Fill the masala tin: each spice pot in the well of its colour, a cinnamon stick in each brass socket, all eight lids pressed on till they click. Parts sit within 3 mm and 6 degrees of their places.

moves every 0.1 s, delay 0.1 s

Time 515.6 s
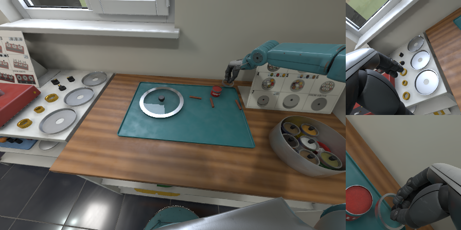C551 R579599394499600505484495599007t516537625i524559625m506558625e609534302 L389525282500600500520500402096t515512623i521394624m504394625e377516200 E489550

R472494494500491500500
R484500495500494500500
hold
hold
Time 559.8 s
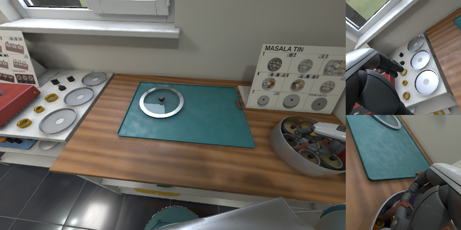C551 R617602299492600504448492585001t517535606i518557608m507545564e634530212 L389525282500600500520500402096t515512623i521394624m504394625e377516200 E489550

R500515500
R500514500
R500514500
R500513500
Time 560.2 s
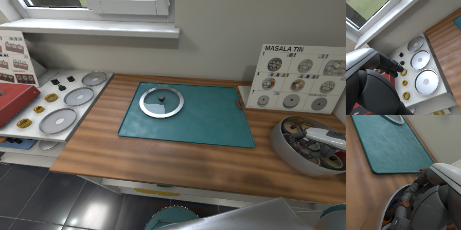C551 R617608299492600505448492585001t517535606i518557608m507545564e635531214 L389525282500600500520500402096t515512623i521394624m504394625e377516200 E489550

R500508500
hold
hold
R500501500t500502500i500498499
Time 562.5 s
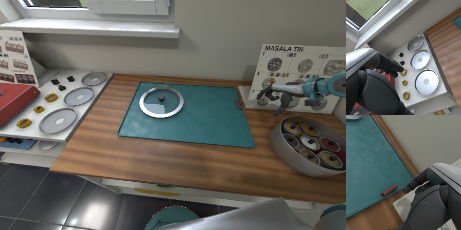C551 R604596346495600504468494595055t516499624i515594625m506543574e639535255 L389525282500600500520500402096t515512623i521394624m504394625e377516200 E489550

R480517545501515498500
R479522538500515497500e481525542
R484522528500513498500
R490519518501510498500
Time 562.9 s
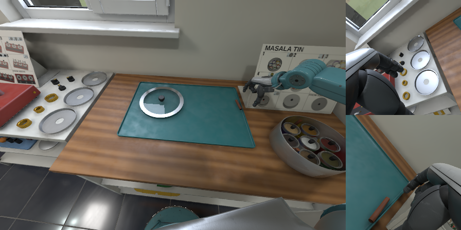C551 R595603364498600504487496599055t515499624i515594625m506543574e633547274 L389525282500600500520500402096t515512623i521394624m504394625e377516200 E489550

R496513507
R499505502500502499500
hold
hold
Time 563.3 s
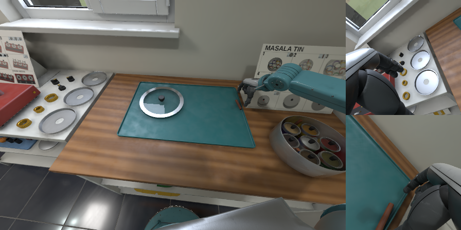C551 R593608368500600504497496600055t515499624i515594625m506543574e629550279 L389525282500600500520500402096t515512623i521394624m504394625e377516200 E489550

hold
R500511500
R501521501
R501524501
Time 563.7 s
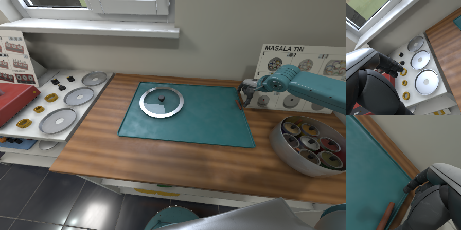C550 R593611369500600504497496600055t515499624i515594625m506543574e629551280 L389525282500600500520500402096t515512623i521394624m504394625e377516200 E489550

R500519500501500500500
R500515500
R500512500t500504500i500496500
R500508500t500506498i500494497
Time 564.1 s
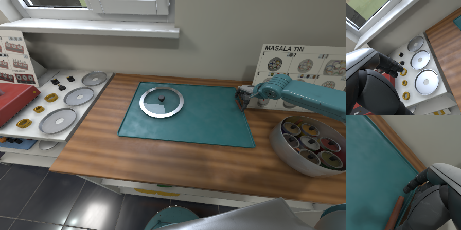C551 R593619369500600505497495600055t515499624i515594625m506543574e628554280 L389525282500600500520500402096t515512623i521394624m504394625e377516200 E489550

Rt500506497i500494497
R500503500t500507494i500494492
Rt500506494i500495493
R500502500t500504495i500496493
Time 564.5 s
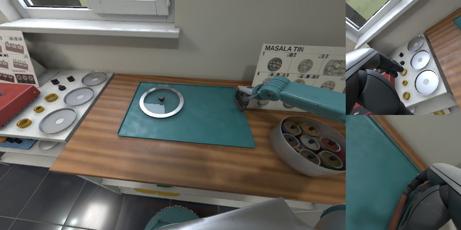C551 R593620369500600505497495600044t515506620i515586620m506543574e628554281 L389525282500600500520500402096t515512623i521394624m504394625e377516200 E489550

Rt500503502i500497500
Rm500500497
Rt500503502i500496498
Rt501504497m500500497
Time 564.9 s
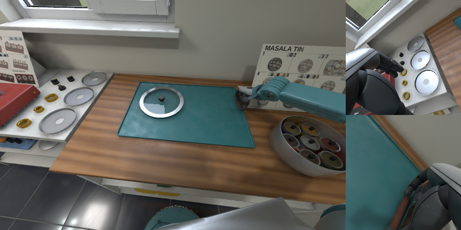C551 R593620369500600505497495600040t515508620i515584618m506543573e628554281 L389525282500600500520500402096t515512623i521394624m504394625e377516200 E489550

Rm500500497
Rt500504497i501497499
R497495500
R493486500
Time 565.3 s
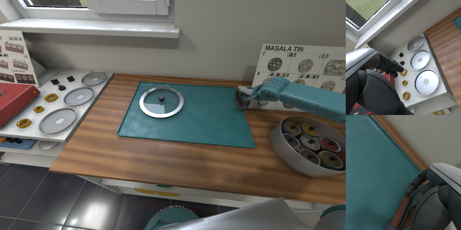C551 R593620369500600505497495600039t516509617i515584615m506543569e628554280 L389525282500600500520500402096t515512623i521394624m504394625e377516200 E489550

R485483502
R476489503
R471498504
R474506503
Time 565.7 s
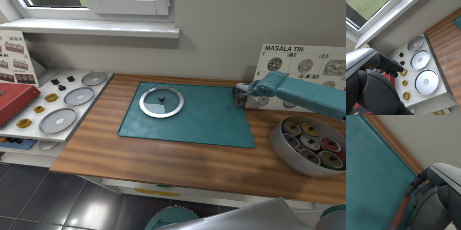C551 R585615370500600505497495600039t515509617i515584615m506543569e627554282 L389525282500600500520500402096t515512623i521394624m504394625e377516200 E489550

R482510502
R492513500
R498511500
hold
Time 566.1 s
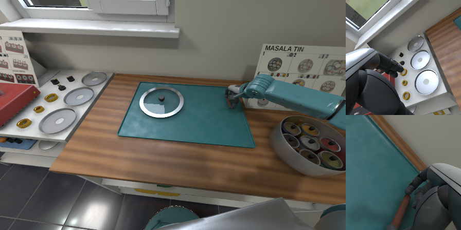C551 R579620370500600505497495600039t515509617i515584615m506543569e623558286 L389525282500600500520500402096t515512623i521394624m504394625e377516200 E489550

Rt500501500i500498500
R500498500t501500500i500499500
Rt500499502i500501502
Rt500499503i500502503
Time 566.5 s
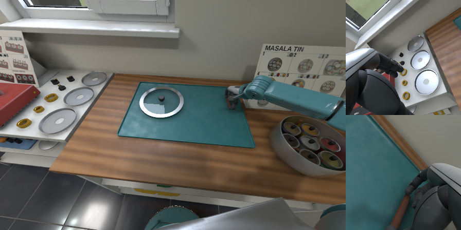C551 R579620370500600505497495600040t516508617i515584615m506543569e623558286 L389525282500600500520500402096t515512623i521394624m504394625e377516200 E489550

R500494500t500498505i500503505
R500483500t500496506i500506509m500500502
R500475500t497493505i500508508m500500503
R500474500t499494503m500500504
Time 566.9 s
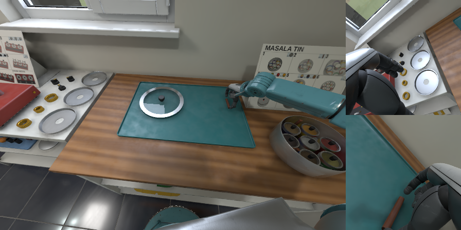C551 R579615370500600505497495600047t516505623i515590623m506543570e623557286 L389525282500600500520500402096t515512623i521394624m504394625e377516200 E489550

R500481500t501496501i500502501m500500503e502490501
Rt502498500m500500502
R500498500t501499500
hold
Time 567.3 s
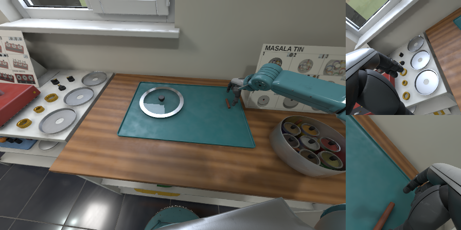C551 R579609370500600505497495600054t516500625i515594625m506543573e624554286 L389525282500600500520500402096t515512623i521394624m504394625e377516200 E489550

Rm500500501
hold
Re500493502
Re501488502
Re501487502
